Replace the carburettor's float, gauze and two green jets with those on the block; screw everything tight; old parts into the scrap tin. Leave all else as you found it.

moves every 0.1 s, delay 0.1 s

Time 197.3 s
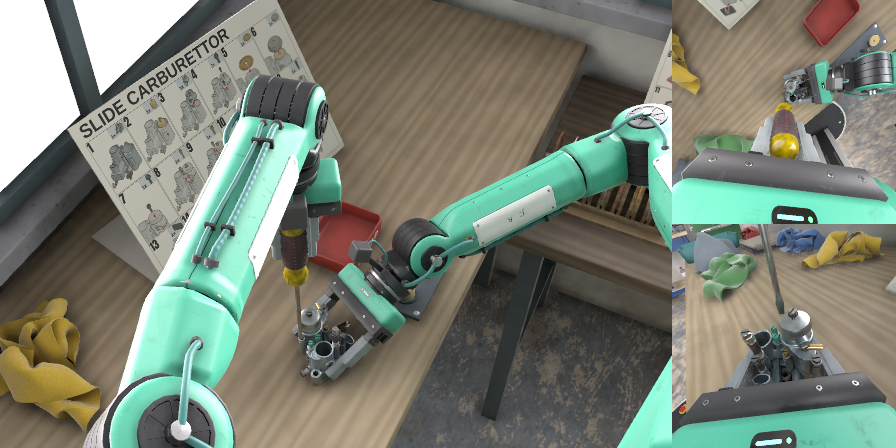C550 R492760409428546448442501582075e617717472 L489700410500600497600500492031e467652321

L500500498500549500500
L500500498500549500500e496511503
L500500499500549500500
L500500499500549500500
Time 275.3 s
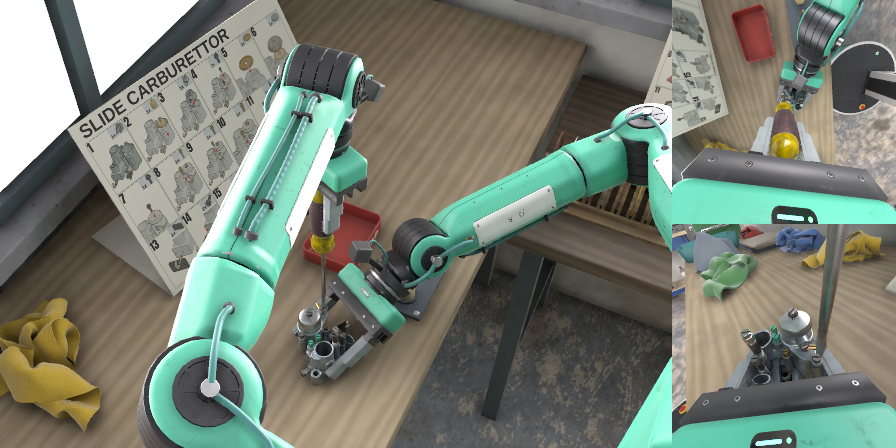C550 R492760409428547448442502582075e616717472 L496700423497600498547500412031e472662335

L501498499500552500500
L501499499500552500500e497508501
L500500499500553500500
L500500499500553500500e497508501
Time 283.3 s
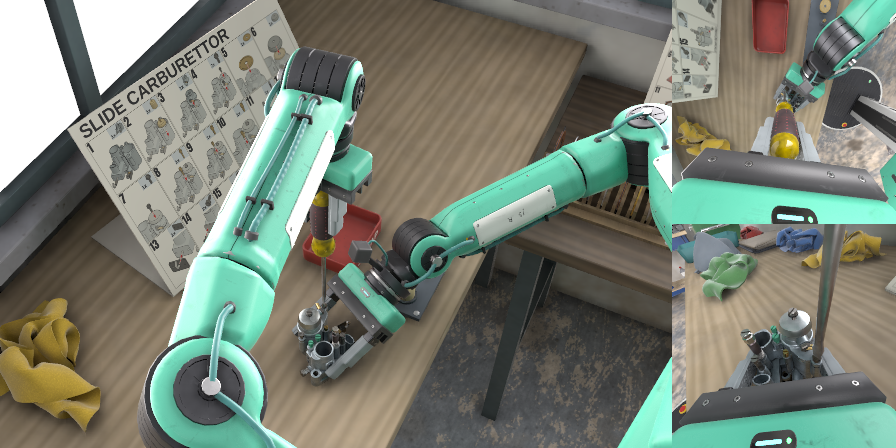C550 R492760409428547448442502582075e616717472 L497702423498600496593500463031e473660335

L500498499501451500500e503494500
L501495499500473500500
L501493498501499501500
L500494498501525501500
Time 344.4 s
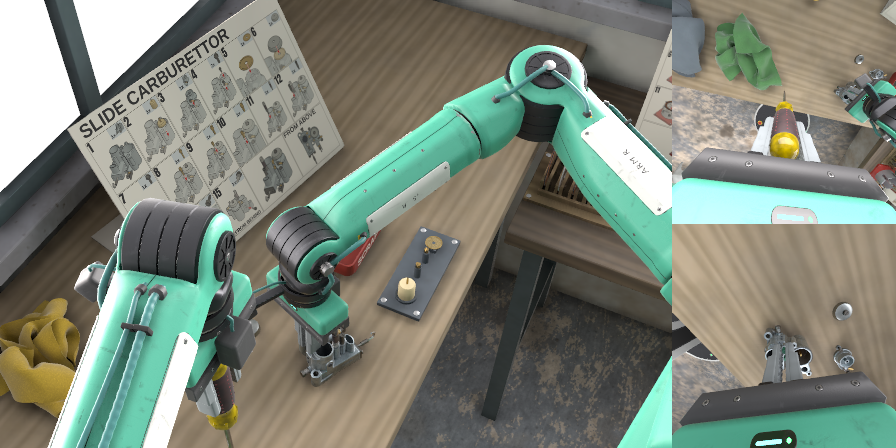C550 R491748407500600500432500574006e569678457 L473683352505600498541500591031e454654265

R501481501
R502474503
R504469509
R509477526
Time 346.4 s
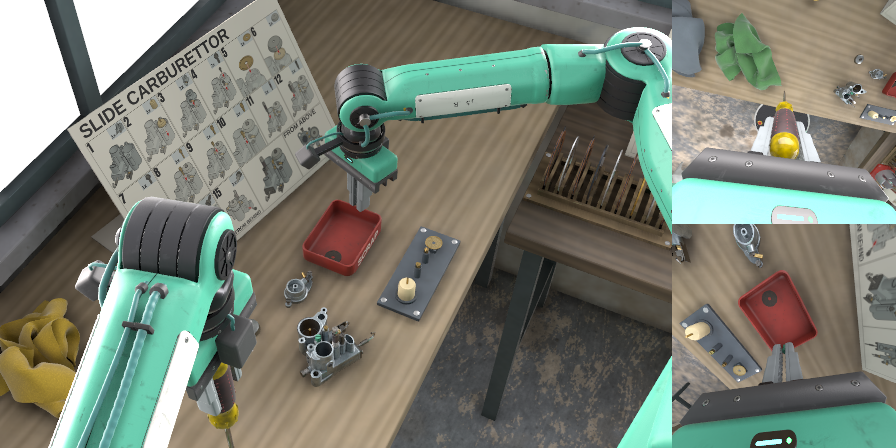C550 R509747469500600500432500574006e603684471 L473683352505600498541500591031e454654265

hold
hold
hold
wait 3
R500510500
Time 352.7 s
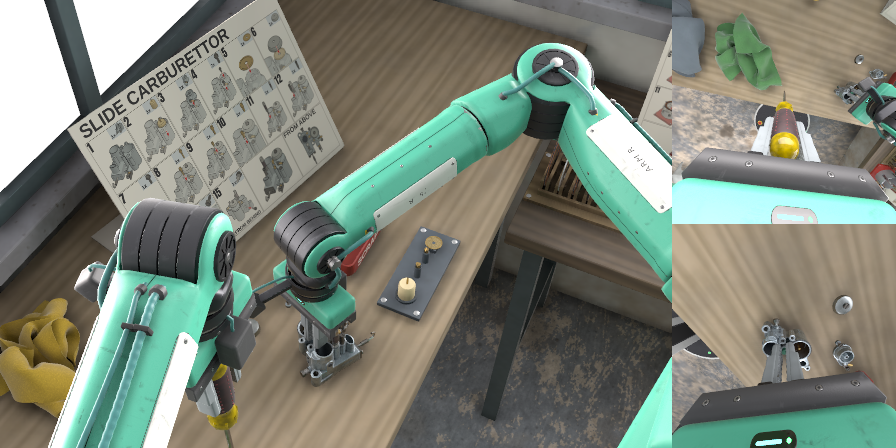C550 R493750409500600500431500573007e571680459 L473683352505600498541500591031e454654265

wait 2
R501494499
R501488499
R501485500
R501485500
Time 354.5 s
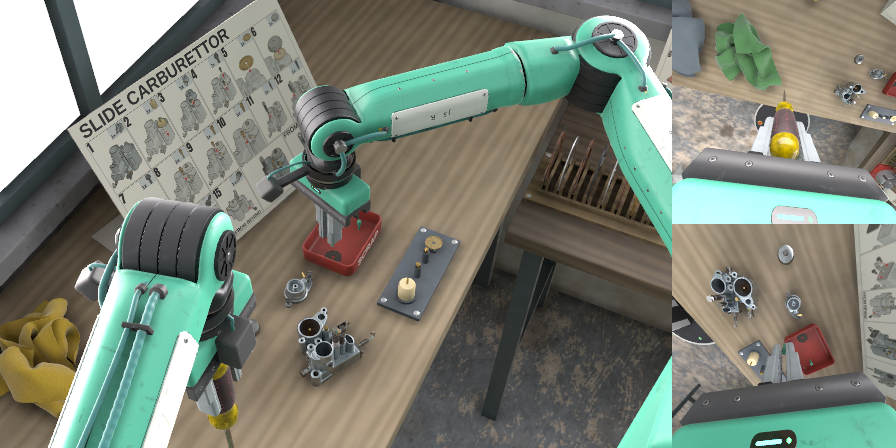C550 R499733447500600499431500573007e592676467 L473683352505600498541500591031e454654265

R509499550
R508502548
R507513538
R505524525
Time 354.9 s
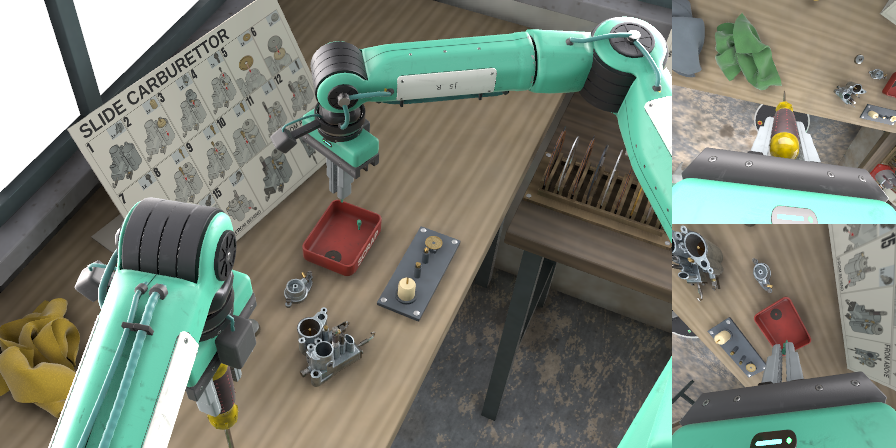C550 R503734468500600499431500573007e597679469 L473683352505600498541500591031e454654265

R503528512
R501523503
R500513498
hold
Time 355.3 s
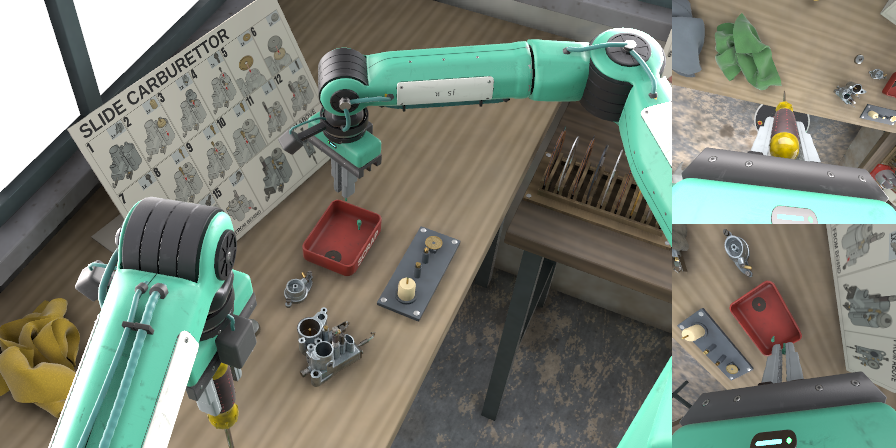C550 R503745473500600500431500573007e597684470 L473683352505600498541500591031e454654265

hold
R501499499
R501501499
R500511499
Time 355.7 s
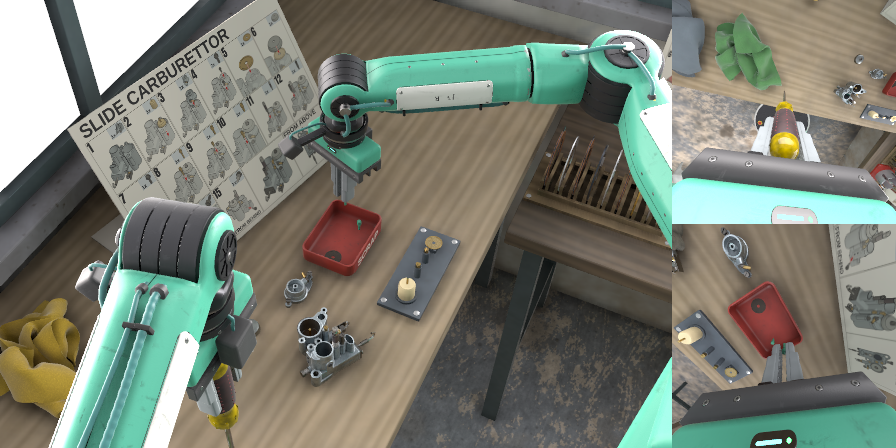C550 R503745472500600500431500573007e597684470 L473683352505600498541500591031e454654265

R500520498
R500521498
R500516498
R500512498
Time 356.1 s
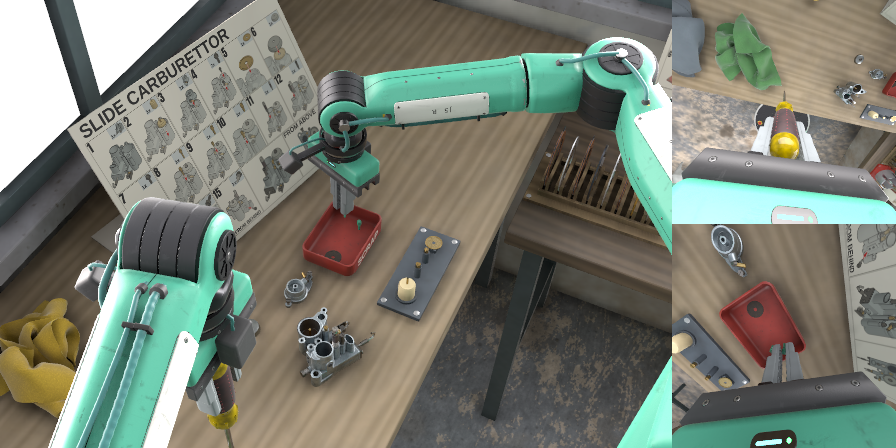C550 R503754472500600500431500573007e596688470 L473683352505600498541500591031e454654265

R501508499
hold
hold
R500499499
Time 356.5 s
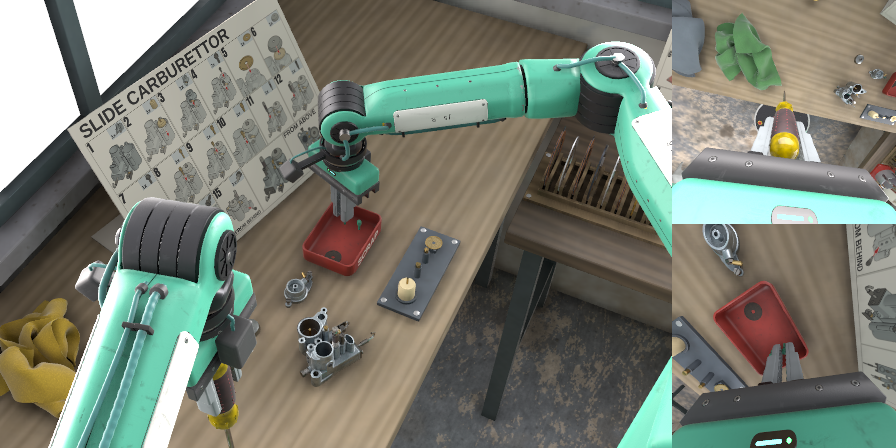C550 R503756472500600500431500573007e596689470 L473683352505600498541500591031e454654265

hold
hold
hold
R501499499500500500510
R501499499500500500507e497497499
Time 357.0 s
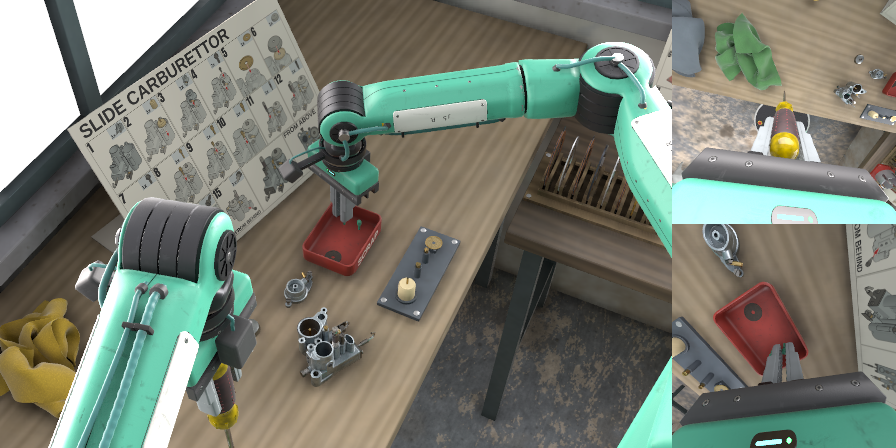C550 R503756472500600500431500573017e596689470 L473683352505600498541500591031e454654265

hold
hold
hold
hold
R501486500
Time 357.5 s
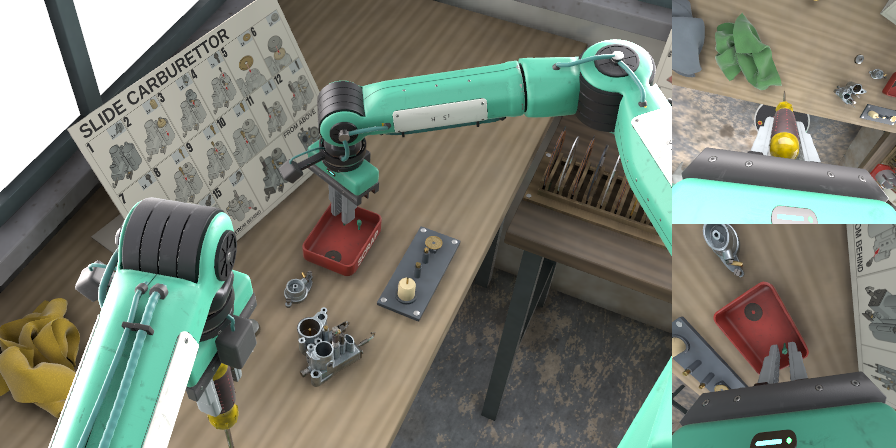C550 R503756472500600500431500573014e596688470 L473683352505600498541500591031e454654265

R501472499
R503461497
R507459493
R518471482
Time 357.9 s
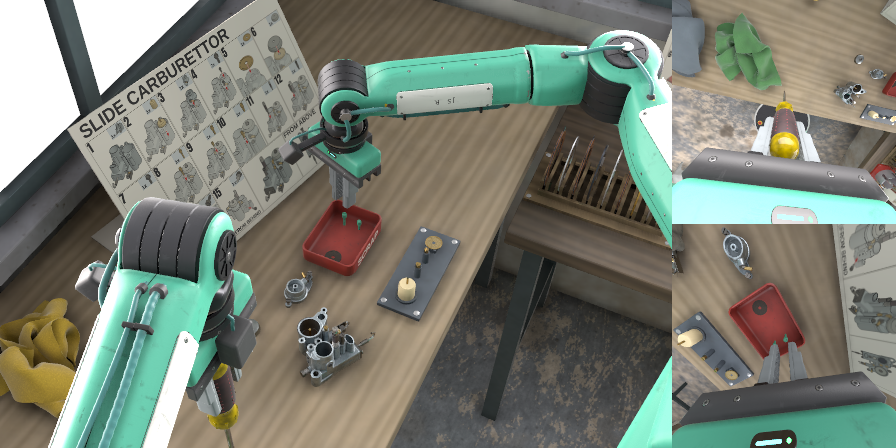C550 R504742471500600500431500573014e598682470 L473683352505600498541500591031e454654265

R529487471
R535496466e528496504
R535498465500500500500e527496503
R535500464e525498502
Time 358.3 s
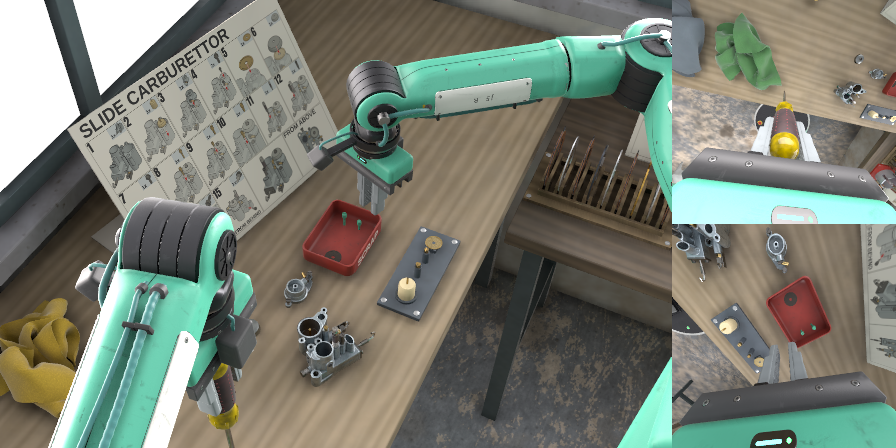C550 R518738457500600500431499573014e610680472 L473682352505600498541500591031e454654265

R534502465
R529511472
R521520480
R511525489
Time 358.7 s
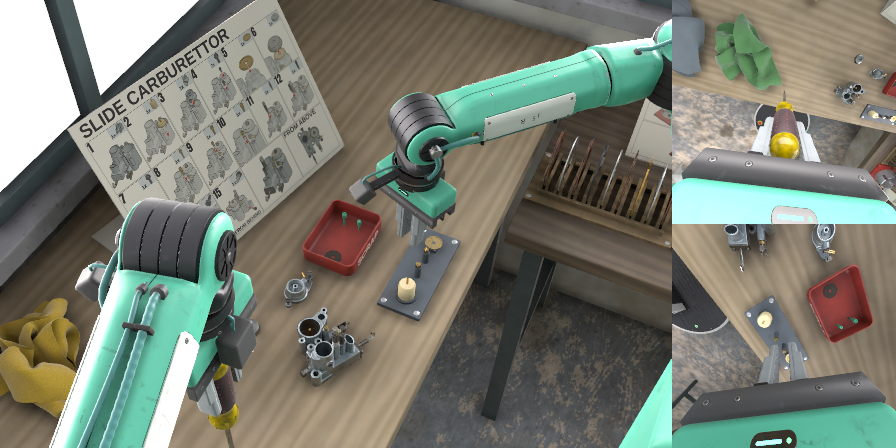C550 R530743445500600501431499573014e619681472 L473682352505600498541500591031e454654265

R504522496
R501513498
hold
hold
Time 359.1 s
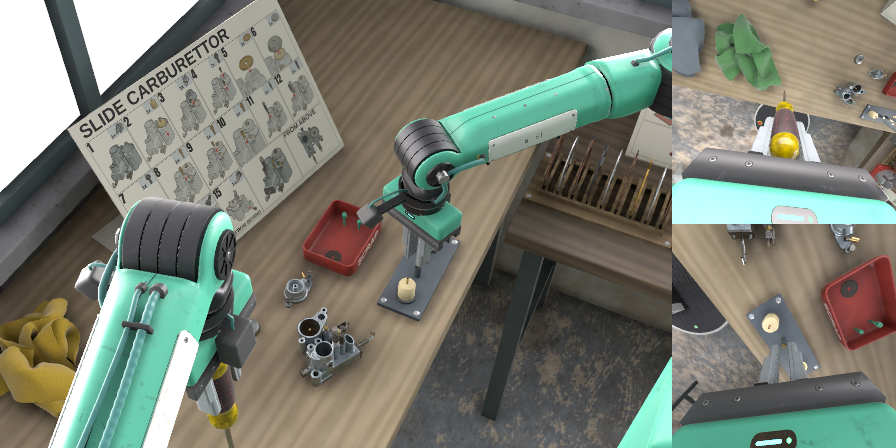C550 R531750445500600500431500573014e619684473 L473683352505600498541500591031e454654265

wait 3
R500499499
hold
hold
R500500499
hold
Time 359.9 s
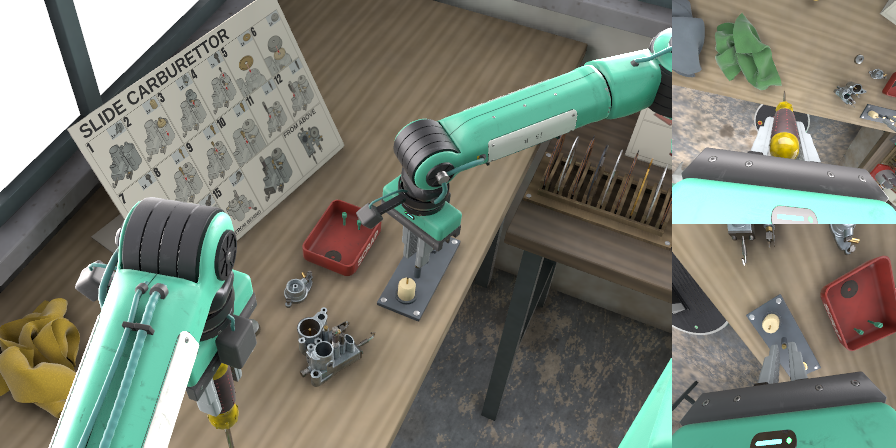C550 R530749445500600500431500573014e619684473 L473683352505600498541500591031e454654265

hold
R502505500
R503510500
R502511500
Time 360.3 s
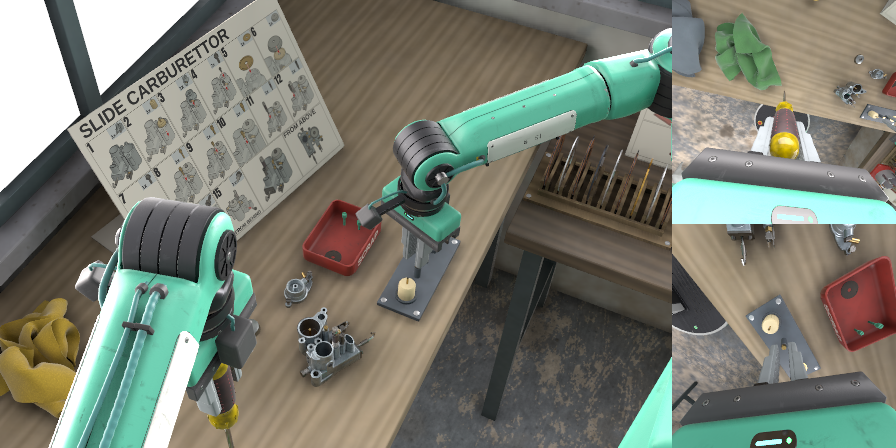C550 R531751445500600500431500573014e619685473 L473683352505600498541500591031e454654265

R501508500
R501505500
R501503499
hold
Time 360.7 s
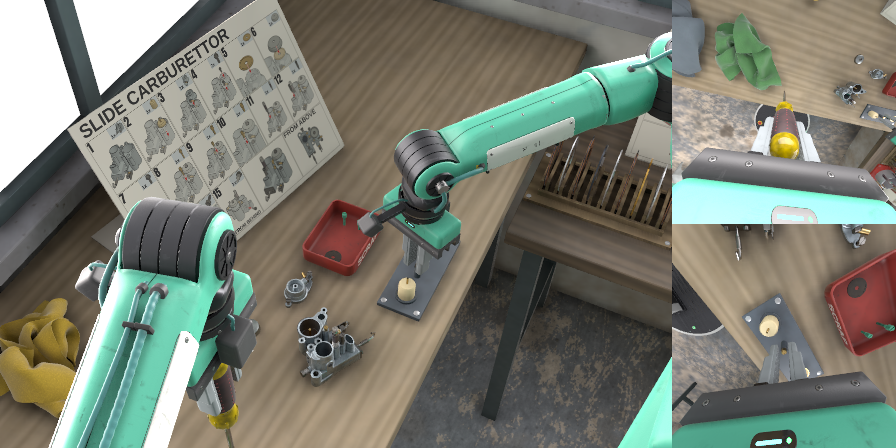C550 R531755445500600500431500573014e619687473 L473683352505600498541500591031e454654265

hold
hold
R500499499500500500486
hold
hold
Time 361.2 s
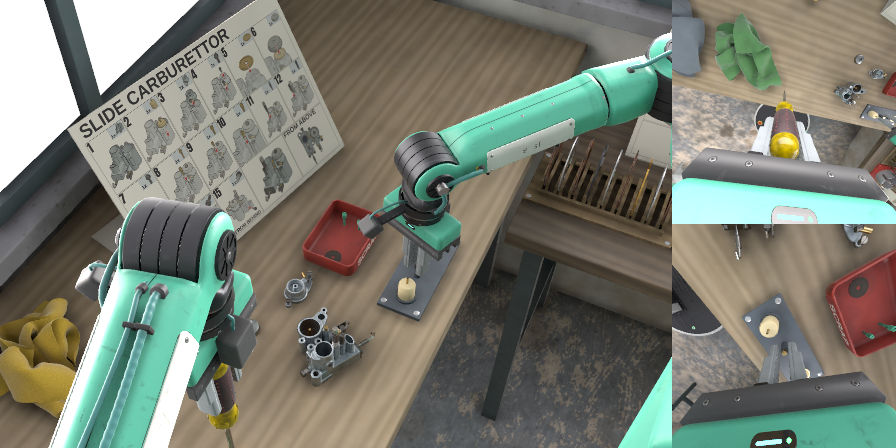C550 R531755445500600500431500573007e619687473 L473683352505600498541500591031e454654265

hold
R501499500
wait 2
R501494499
R501488499
R501486499
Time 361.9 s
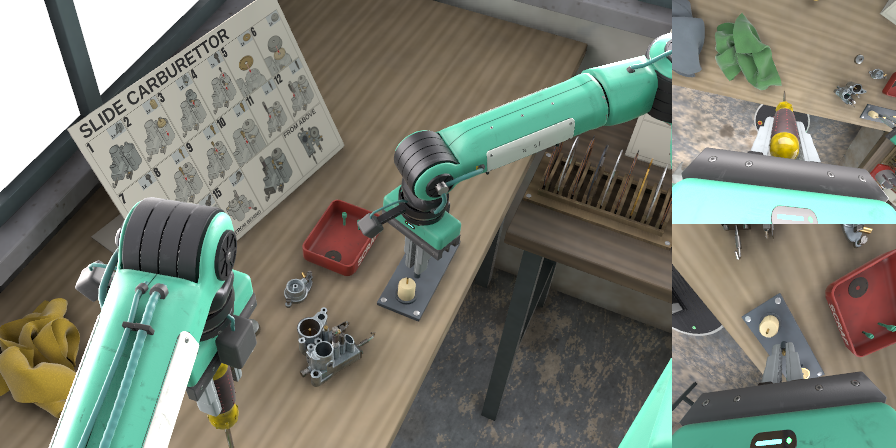C550 R531754445500600500431500573007e619686473 L473683352505600498541500591031e454654265

R500485499e499491499
R500480499
R500473499
R499465497
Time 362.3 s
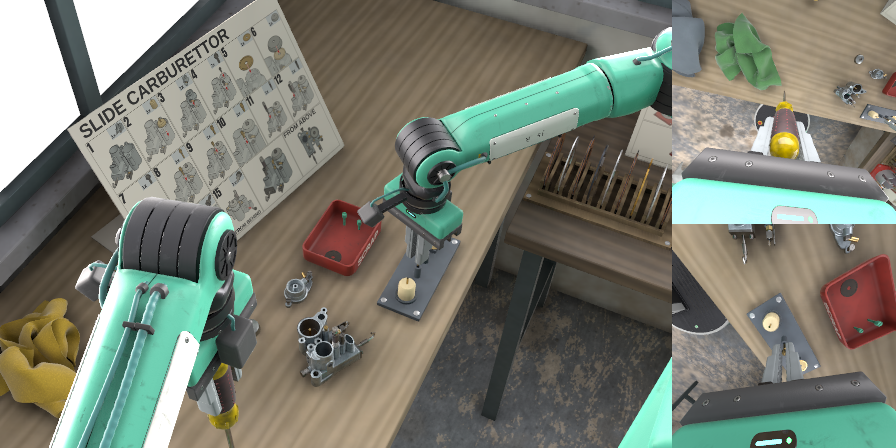C550 R531746445500600500431500573007e620682472 L473683352505600498541500591031e454654265

R494460493
R482472482
R470487470e460487495
R464497464e451489492
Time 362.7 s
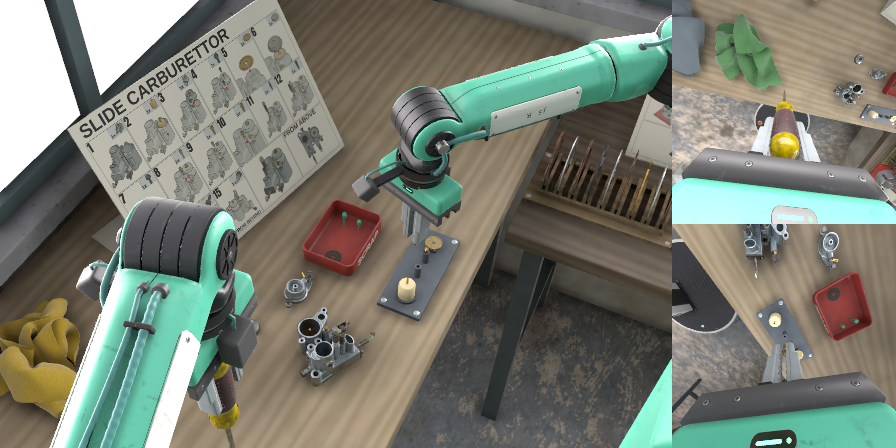C550 R525733440500600500431500573007e611676471 L474682352504600498541500591031e454654265

R463499463e451492490
R464500464e452495488
R464499464e452495485
R464499464
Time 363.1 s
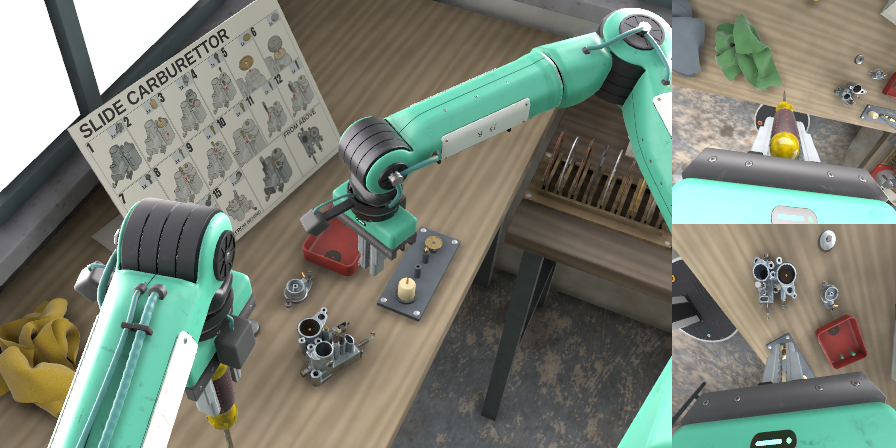C550 R509733424501600500431500573007e590673465 L473683352505600498541500591031e454654265

R465501465
R471509470
R479518478
R490523489
